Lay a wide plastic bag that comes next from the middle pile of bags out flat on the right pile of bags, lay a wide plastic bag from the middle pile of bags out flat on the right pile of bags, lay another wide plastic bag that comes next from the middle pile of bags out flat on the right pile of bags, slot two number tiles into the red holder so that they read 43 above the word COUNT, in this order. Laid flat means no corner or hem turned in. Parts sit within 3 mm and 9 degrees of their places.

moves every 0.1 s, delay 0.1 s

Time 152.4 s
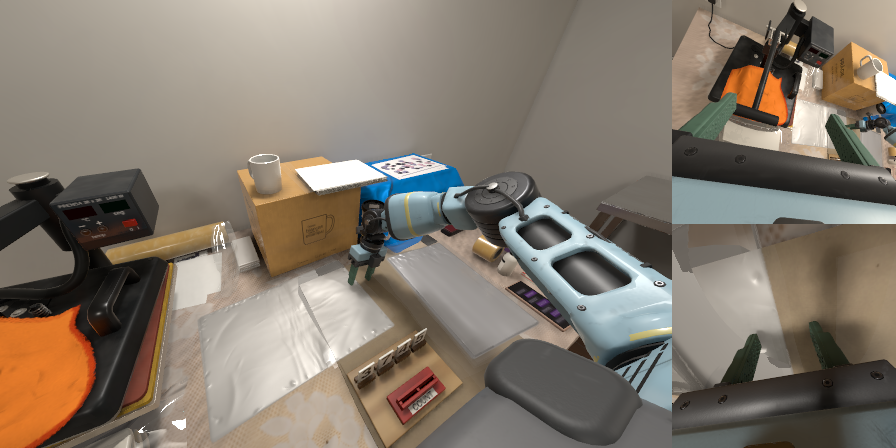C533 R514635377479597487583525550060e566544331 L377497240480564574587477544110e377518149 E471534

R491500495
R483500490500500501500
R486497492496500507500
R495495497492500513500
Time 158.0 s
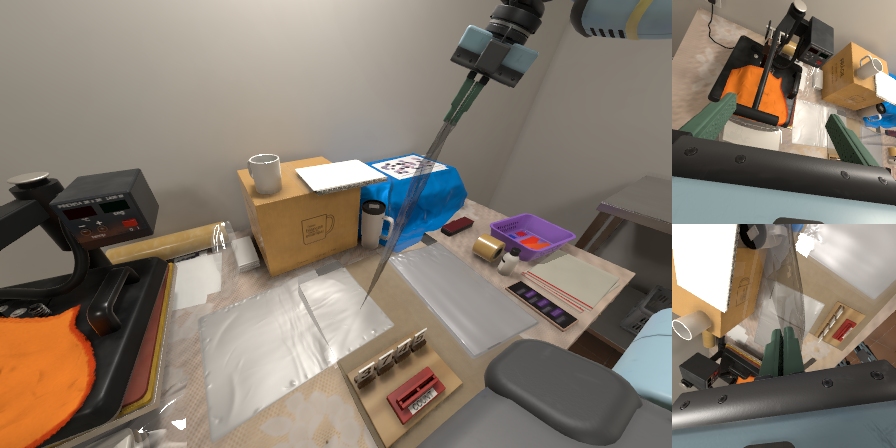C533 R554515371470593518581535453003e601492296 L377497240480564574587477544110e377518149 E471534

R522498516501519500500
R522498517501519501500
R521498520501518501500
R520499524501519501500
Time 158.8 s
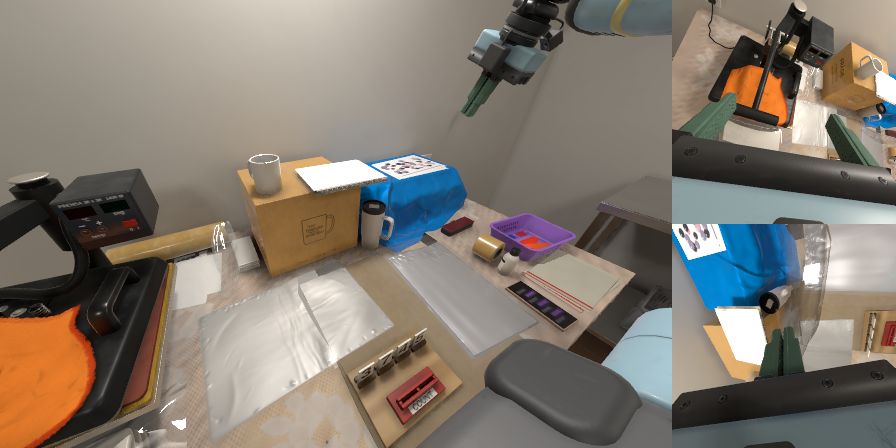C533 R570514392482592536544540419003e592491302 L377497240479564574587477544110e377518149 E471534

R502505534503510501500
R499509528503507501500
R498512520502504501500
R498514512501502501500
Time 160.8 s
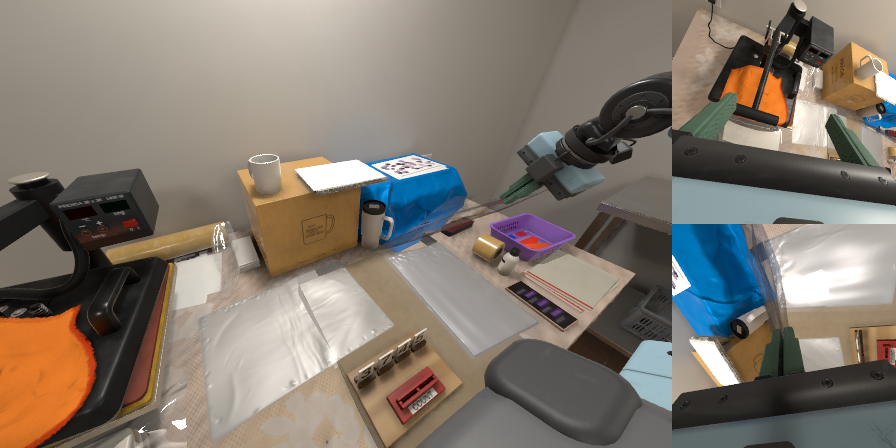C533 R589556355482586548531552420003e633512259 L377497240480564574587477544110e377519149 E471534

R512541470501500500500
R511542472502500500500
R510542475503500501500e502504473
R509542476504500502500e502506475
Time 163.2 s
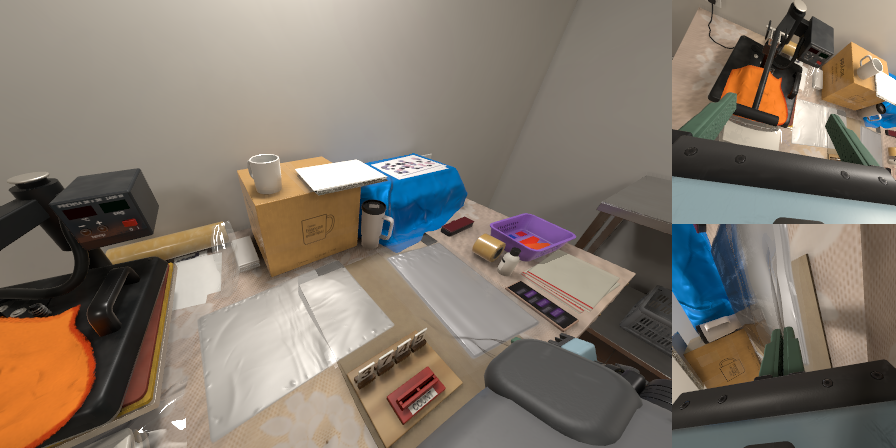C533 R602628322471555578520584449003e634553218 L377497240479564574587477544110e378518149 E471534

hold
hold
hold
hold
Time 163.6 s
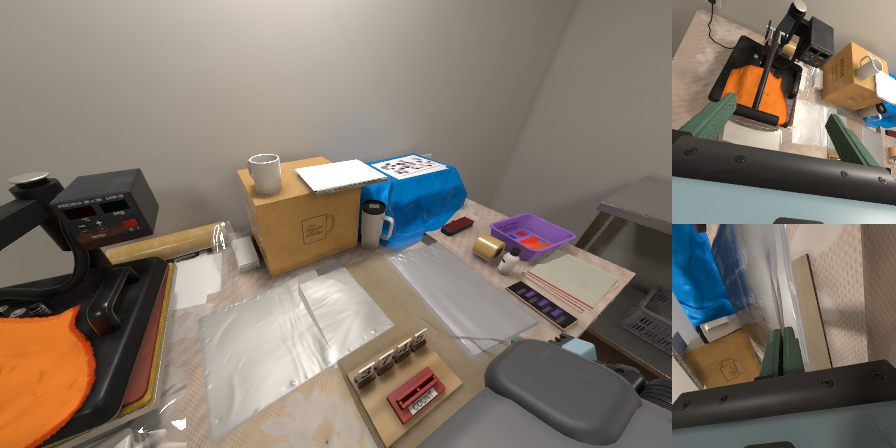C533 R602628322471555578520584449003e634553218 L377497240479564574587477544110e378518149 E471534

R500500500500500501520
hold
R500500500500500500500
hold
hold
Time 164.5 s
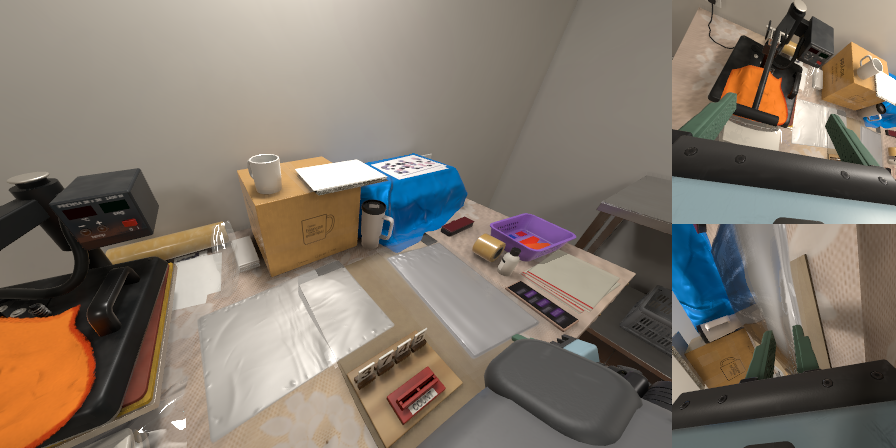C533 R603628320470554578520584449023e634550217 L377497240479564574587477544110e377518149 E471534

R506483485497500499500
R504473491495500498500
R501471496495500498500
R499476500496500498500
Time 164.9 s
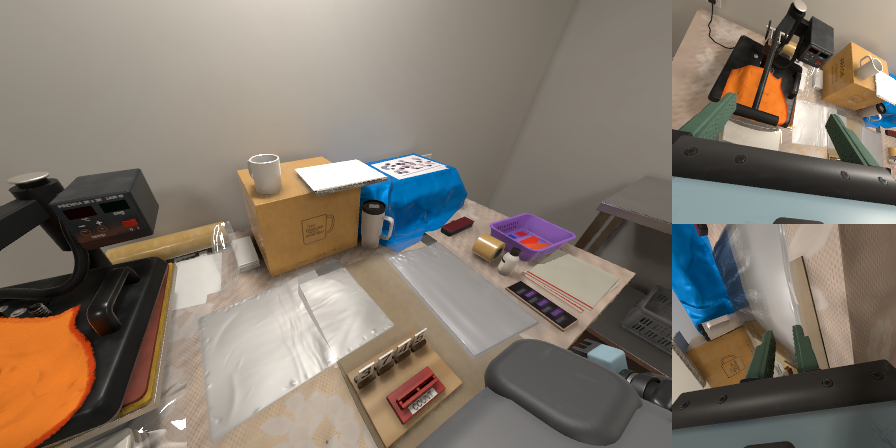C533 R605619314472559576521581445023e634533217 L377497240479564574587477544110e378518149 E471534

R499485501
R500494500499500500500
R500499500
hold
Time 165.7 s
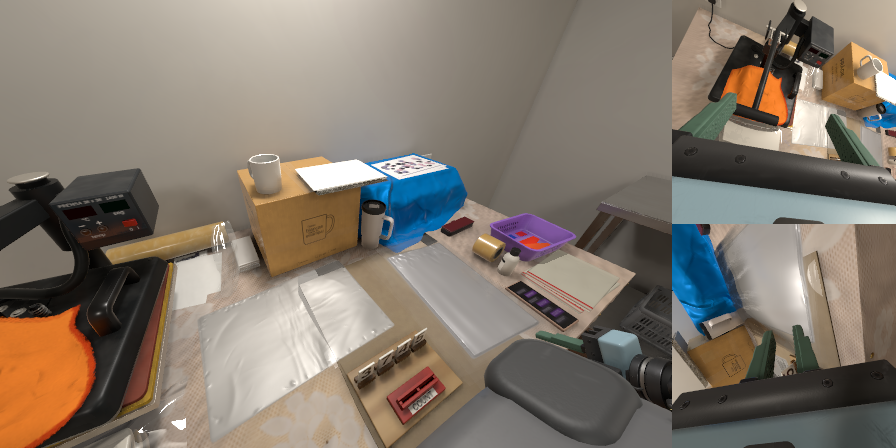C533 R604614315471561574523579444023e634527220 L377497240479564574587477544110e378518149 E471534

R489498501505489496500e502498508
R486497501507486495500e503493515
R484497502508485495500e504491519
R484497502508484495500e504491522
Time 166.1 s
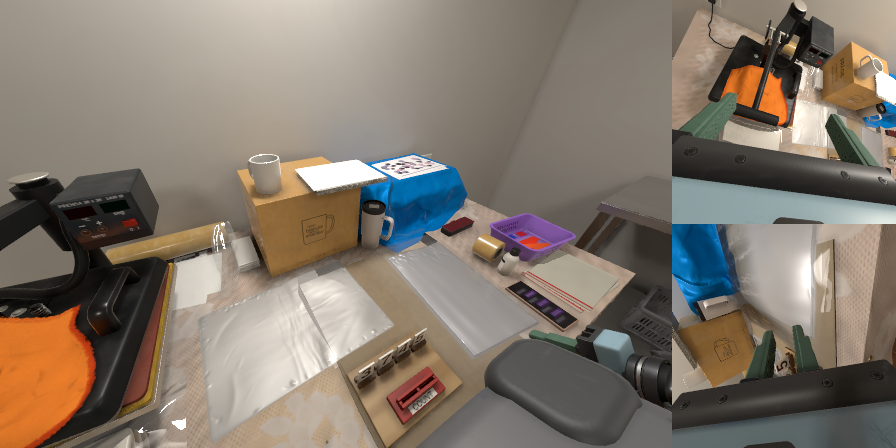C533 R599613315462557573537581455023e635525225 L377497240480564574587477544110e377518149 E471534

R484497501507484495503e503491523
R484497501507484495500e502492522
R484497501508484495500e502493523
R484497501508484495500e501493525
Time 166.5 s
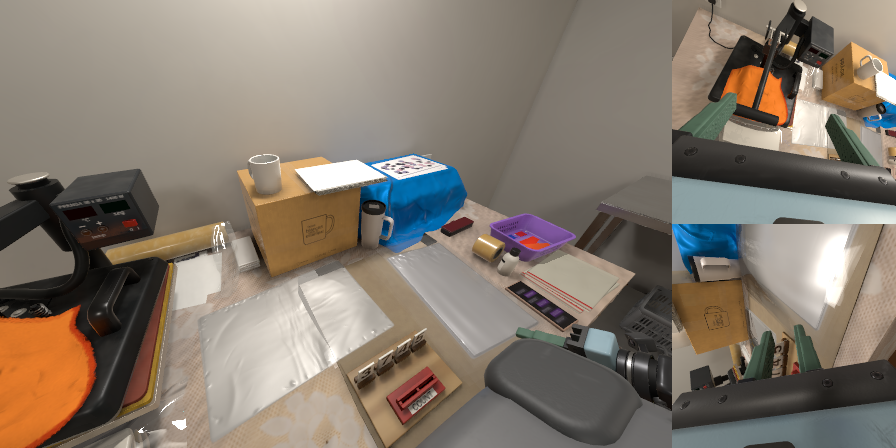C533 R592611316449553568553582476026e636521235 L377497241480564574587477544110e377518149 E471534

R484498501507485495500e501496520
R484498500508484495500e501496520
R484497500508484495500e500494523
R485498501507484495500e499495522
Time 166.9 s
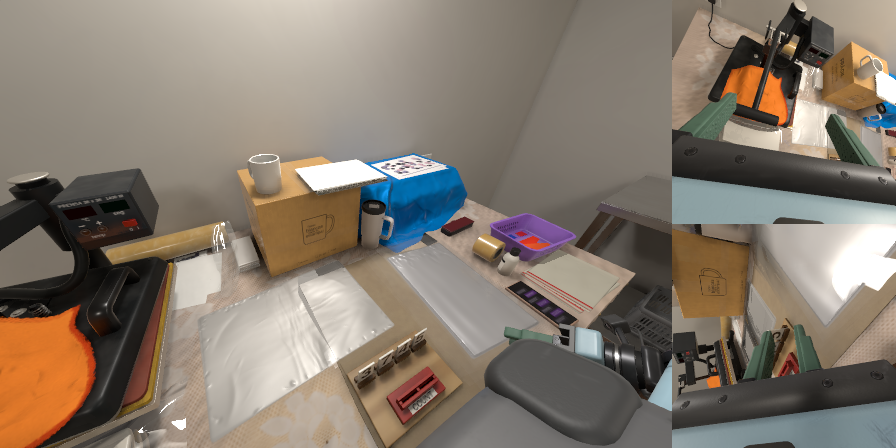C533 R585610316438550561562578499026e636519245 L377497241479564574587477544110e377519149 E471534

R485498501507484495500e498497521
R485498500508484495500e497495523
R484498499508484496503e497494524
R485498500507484496500e496494523
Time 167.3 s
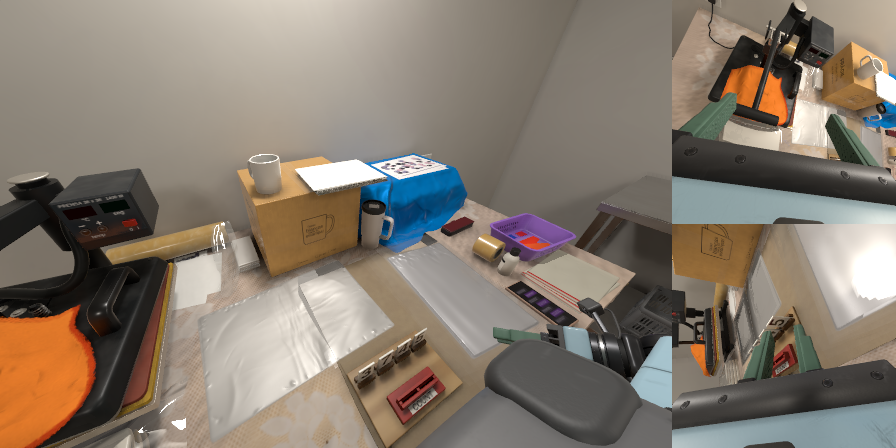C533 R579609317429549550566572523026e635517254 L377497240479564574587477544110e378518149 E471534

R485498500507484495500e494492525
R485498500508485495500e492491526
R485498500508485495500e492492525
R486498500508484495500e491492524
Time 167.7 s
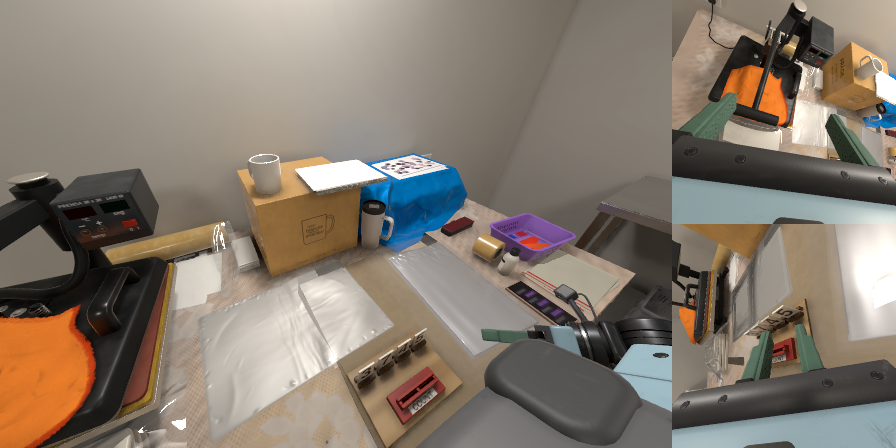C533 R572608317422550538562563546029e632513265 L377497240479564574587477544110e378518149 E471534

R486499500508484495500e490492524
R486499499507484495500e489492523
R486498499507484495500e488491523
R486498500508484495500e486491523
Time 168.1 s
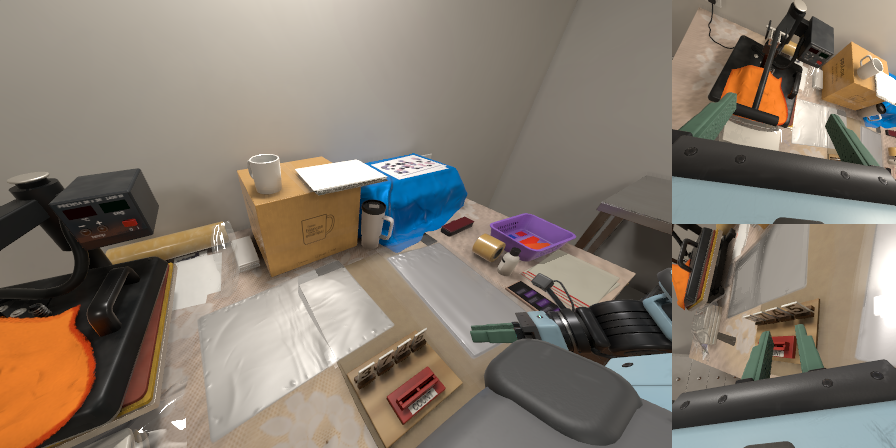C533 R566608317419553524553552567029e628510275 L377497240479564574587477544110e377518149 E471534

R486499500508485495500e485491522
R487499500507485495500e484490521
R487498500507484495500e482489521
R487499500508484495500e480490522
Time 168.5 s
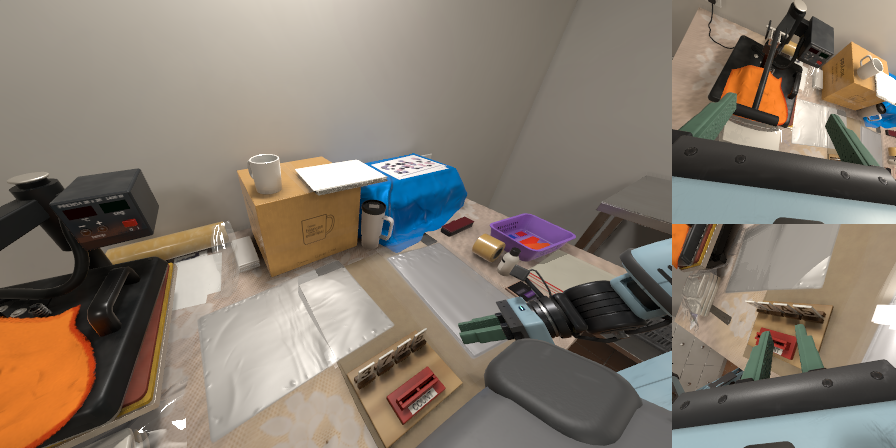C533 R559607317419558510539539583029e620505285 L377497240479564574587477544110e377518149 E471534

R486501500508484495500e479490522
R486502500508484495500e477491523
R485504501508484495500e475492523
R484505501507485495500e474494523
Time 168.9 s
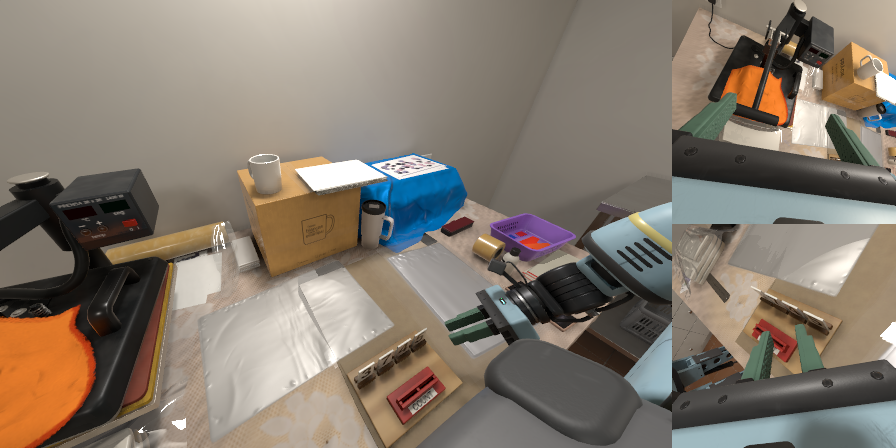C533 R553608317423564498519526595029e611502295 L377497240479564574587477544110e377518149 E471534

R484506501507485495500e478497520
R485507501508484495500
R485507501508484495500
R485506501508484494500
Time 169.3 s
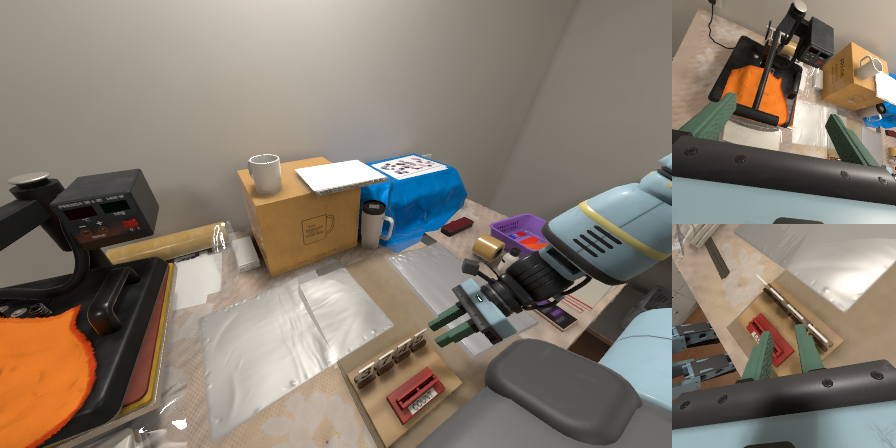C533 R546611317430570488497514599029e602501303 L377497241479564574587477544110e377519149 E471534

R485506502508484494500
R484506502507484495500
R485507502507485495500
R486507502507485495500
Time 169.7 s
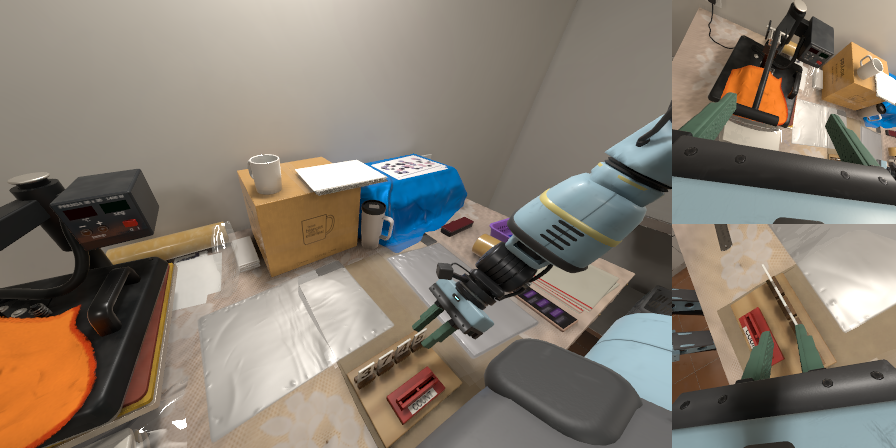C533 R539613318440578480474504597029e591500310 L377497241479564574587477544110e377519149 E471534

R486506502507486496500
R488504502506488496500
R492503501504492497500
R496502501502495499500
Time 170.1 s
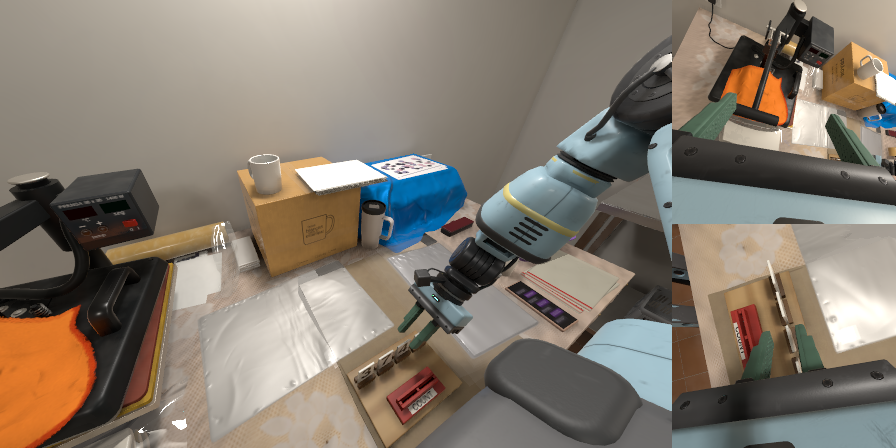C533 R533616319450583477456498590029e582499313 L377497241479564574587477544110e377519149 E471534

R499501501501498500500
hold
hold
hold
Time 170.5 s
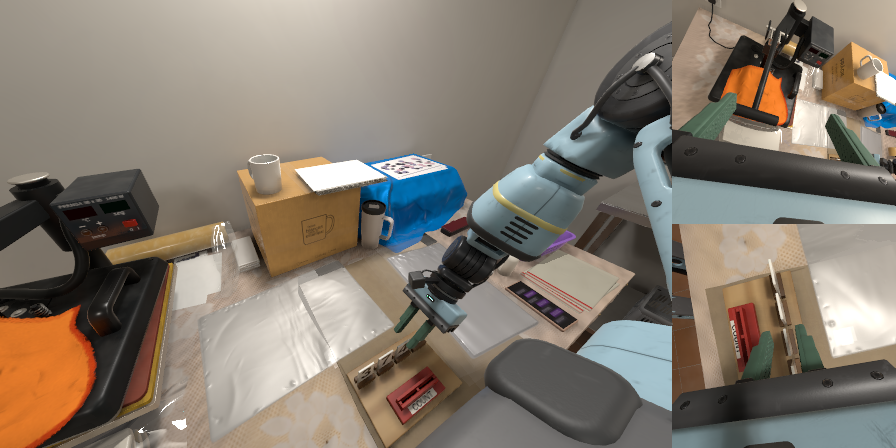C533 R532616319451584477453497588029e581499314 L377497241479564574587477544110e377519149 E471534

R502504500
R503510501
R503517502
R503520502
R502520501
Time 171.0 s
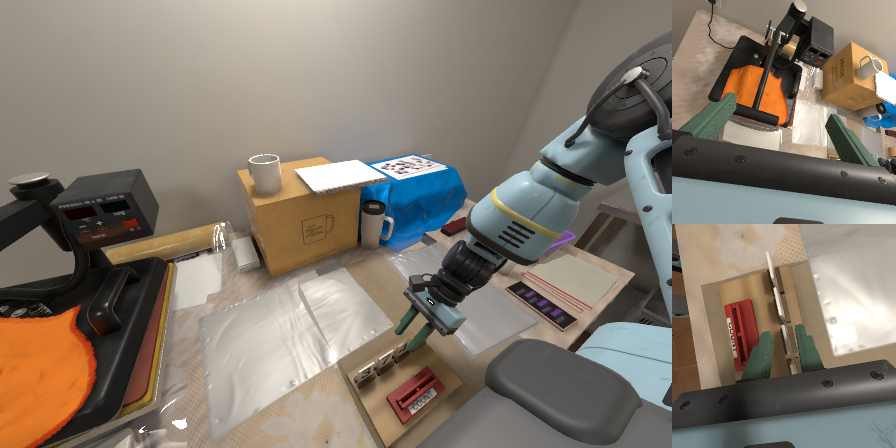C533 R533622320451584477453497588029e582505317 L377497241479564574587477544110e377519149 E471534

R501516500e498513508
R500510500e497508505
R500505500
hold
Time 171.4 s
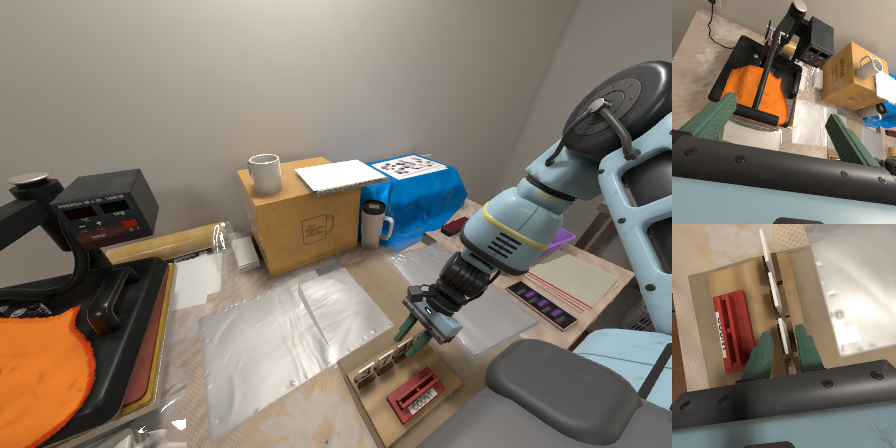C533 R534627320451584477453497588029e582509319 L377497240480564574587477544110e378518149 E471534

hold
R500500500500500500472
hold
hold
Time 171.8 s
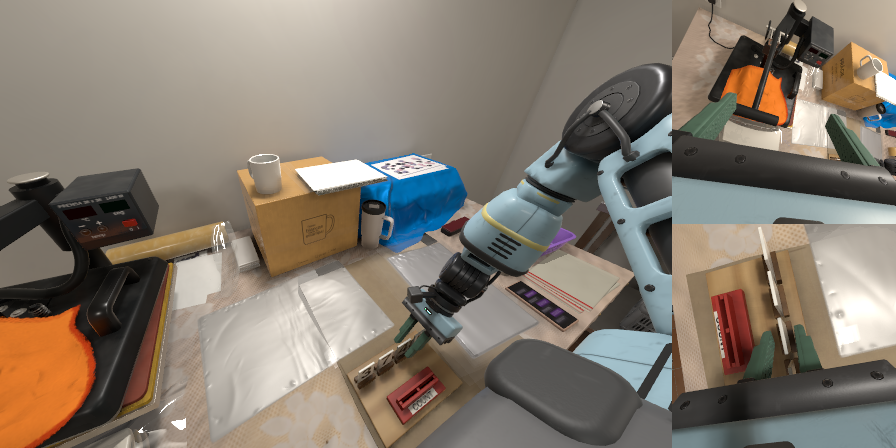C533 R534627320451584477453497588012e582509319 L377497240479564574587477544110e378518149 E471534

hold
hold
hold
R500495500
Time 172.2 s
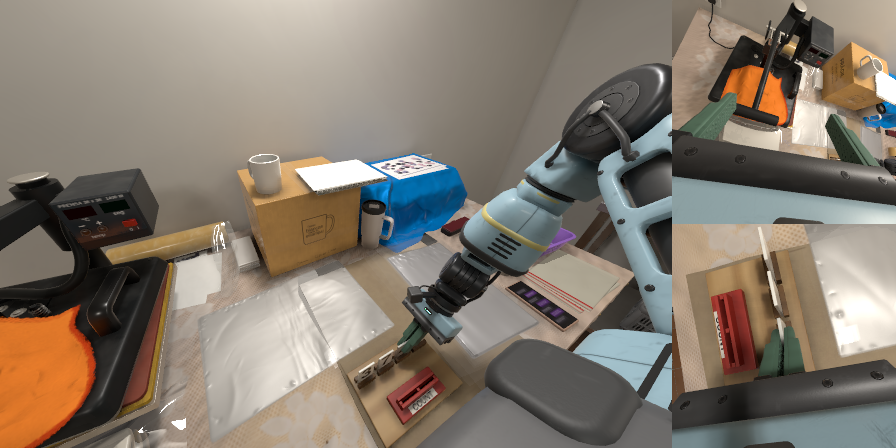C533 R534628320451584477454497588003e582509319 L377497240479564574587477544110e378518149 E471534

R500489499
R501481497
R501475492
R499475484499500502500
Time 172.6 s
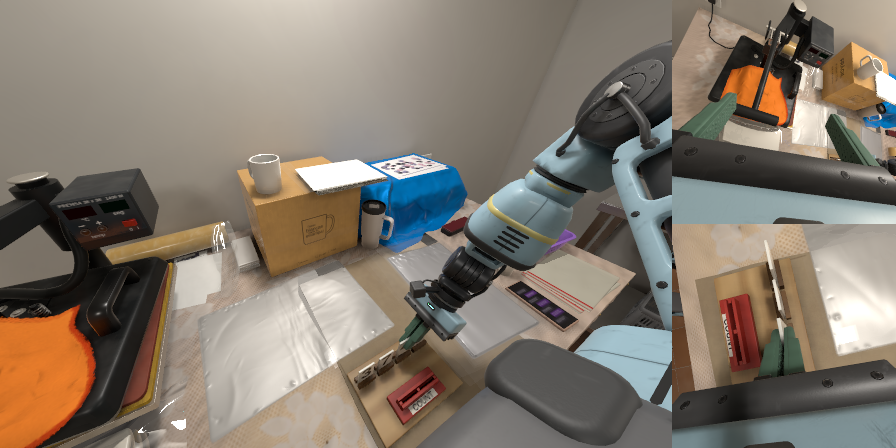C533 R534620318451584477454497589003e582501315 L377497240479564574587477544110e378518149 E471534

R497478476497500504500
R494486469496500506500
R493493466496500507500
R496499469496500507500
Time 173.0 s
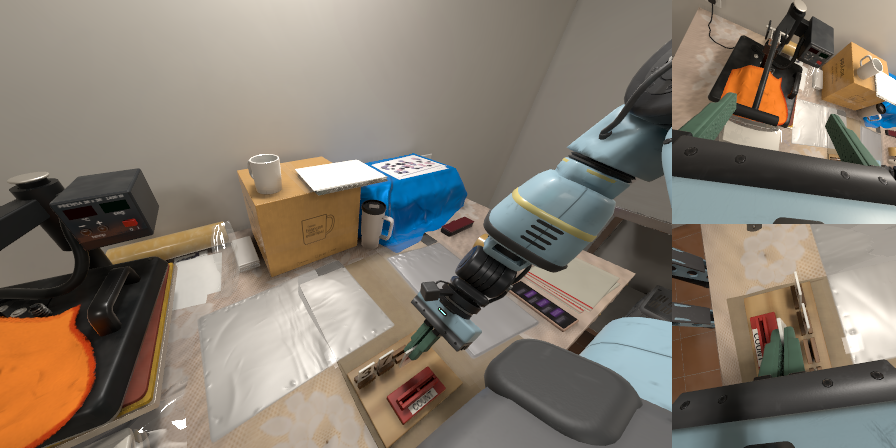C533 R532614306444579474454497589003e588499310 L377497240480564574587477544110e378518149 E471534

R501503476497500505500
R504505485498500503500e510509501
R503505492e502505503
Re499503502
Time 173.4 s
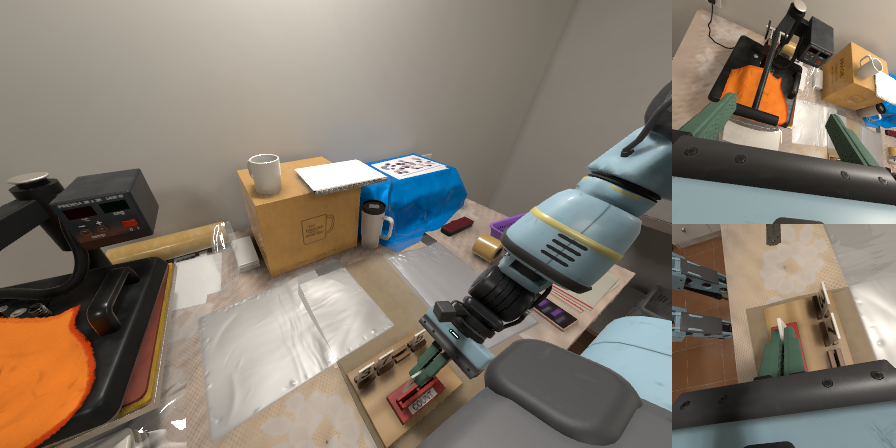C533 R533615298440575471454498589003e594503310 L377497240479564574587477544110e377519149 E471534

R500501500
hold
hold
R500502500
R500504500
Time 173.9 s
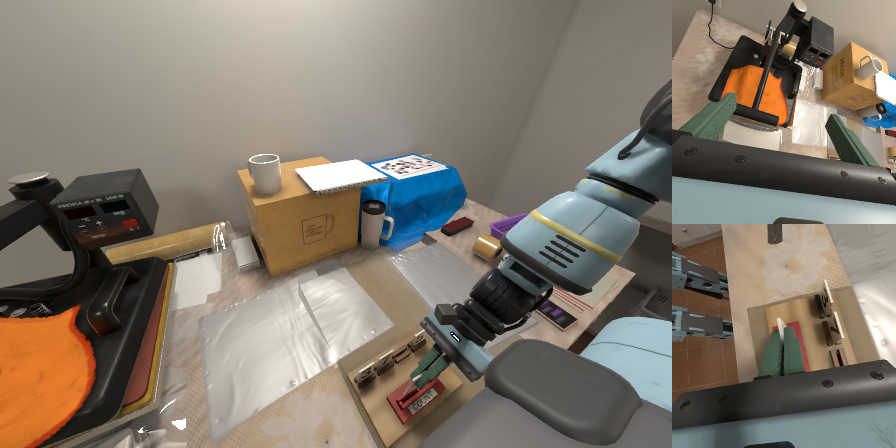C533 R533616298440575471454498589003e594503311 L377497240479564574587477544110e377518149 E471534

R500505500
R500505499e499505504
R501506499e499505504
R501506500e499505504
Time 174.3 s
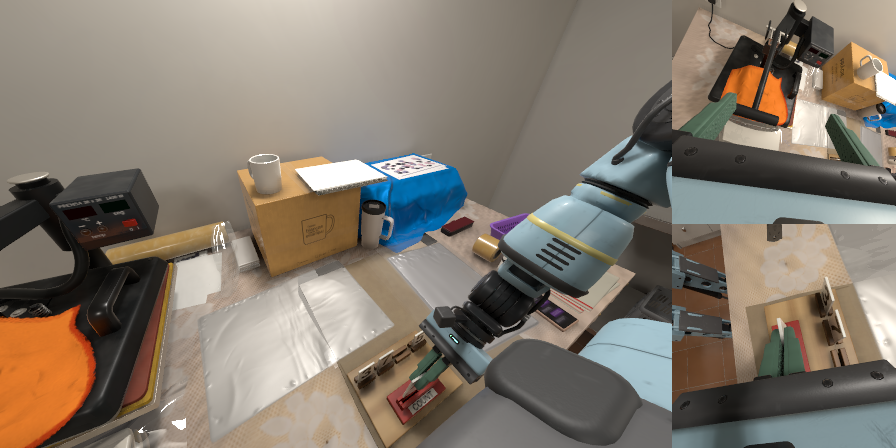C533 R533618298440575471454498589003e594506312 L377497240479564574587477544110e377519149 E471534

R500506500e498505504
R499505501
R500505500
R501504500
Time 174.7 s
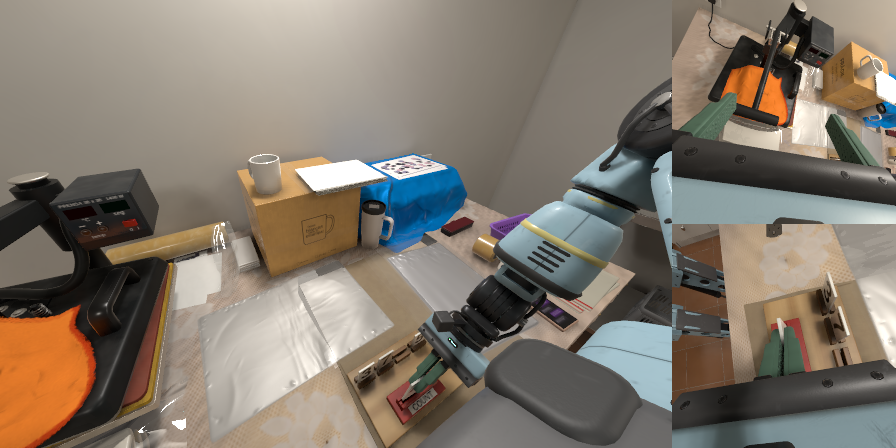C533 R533620298440575471454498589003e593508314 L377497241480564574587477544110e377518149 E471534

R502504501
R500504501501500498500
R498503499503500495500
R497503499505500493500
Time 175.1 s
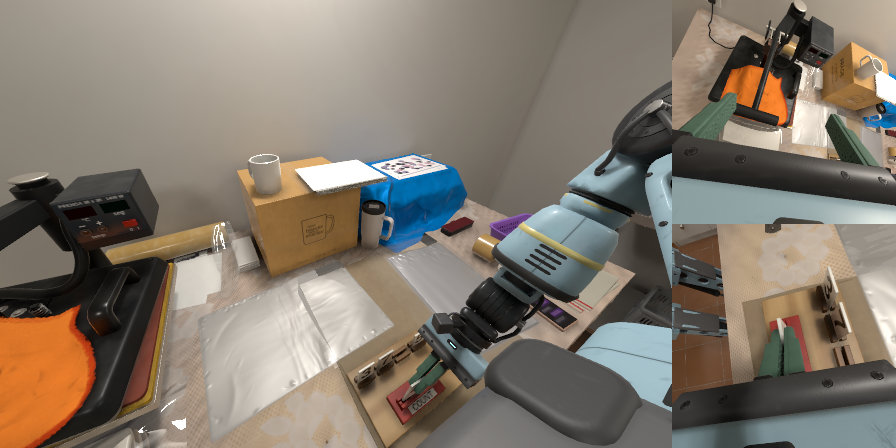C533 R533622298442576472454498589003e593508314 L377497240479564574587477544110e377518149 E471534

R497503499505499493500
R498504499504500494500
R499504500502500496500
R499504500501500498500
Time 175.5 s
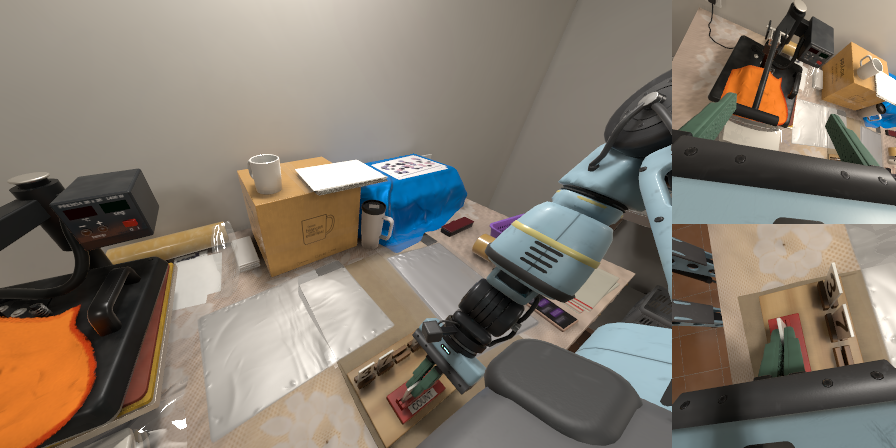C533 R532624298450583477454497589003e591508315 L377497240479564574587477544110e378518149 E471534

R500504500
R500503500
hold
hold
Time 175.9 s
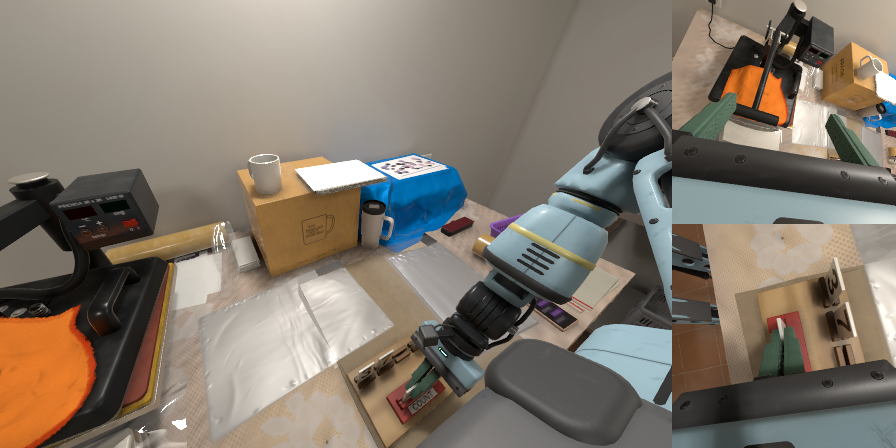C533 R532625298451584477453497588003e591509316 L377497240479564574587477544110e377518149 E471534

R500501500500500500521
hold
hold
hold
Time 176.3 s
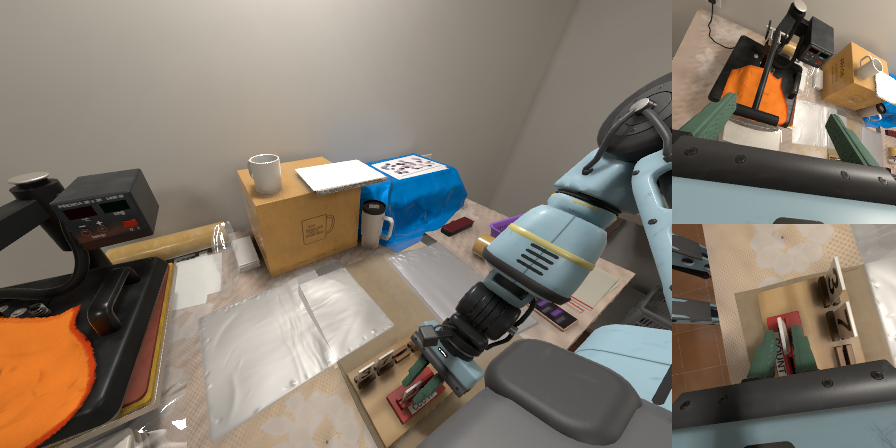C533 R532625298451584477453497588024e591509316 L377497240479564574587477544110e377518149 E471534

hold
R500498500
R500497500
R500491500
